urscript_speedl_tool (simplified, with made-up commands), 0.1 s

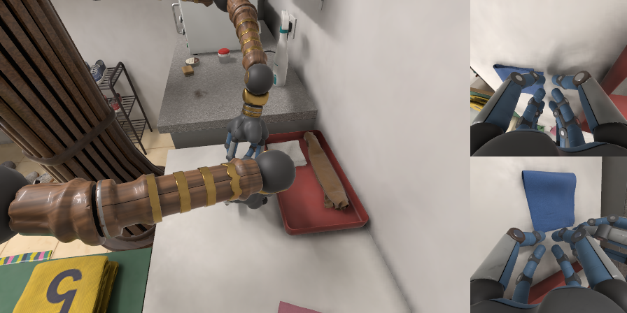R -14 561 384, -24 85 46, 74 -14 65, 25, tips 0 -22 179, 22 0 179, 0 22 179, -23 0 179. L -12 563 478, -23 92 -33, 60 40 69, 26, tips 0 23 179, 22 0 179, 0 -23 178, -22 0 178. Base. Camera 1419, -4 74 68, 100 5 0

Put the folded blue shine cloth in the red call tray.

right: speedl(in_tool([0.000, -0.008, -0.058, 0.01, -0.12, -0.01]), a=5)
right: rq_move(216)
right: set_thumb([0.000, -0.010, 0.000])
right: set_index([0.011, 0.001, 0.000])
right: set_middle([0.000, 0.015, 0.000])
right: set_ring([0.000, 0.000, 0.000])
left: speedl(in_tool([0.002, -0.007, -0.045, -0.09, 0.02, 0.00]), a=5)
left: rq_move(212)
left: set_thumb([0.000, 0.034, 0.000])
left: set_index([0.039, 0.000, 0.000])
left: set_middle([0.000, -0.034, 0.000])
left: set_ring([-0.034, 0.000, 0.000])
set_base([0.000, 0.000, 0.00])
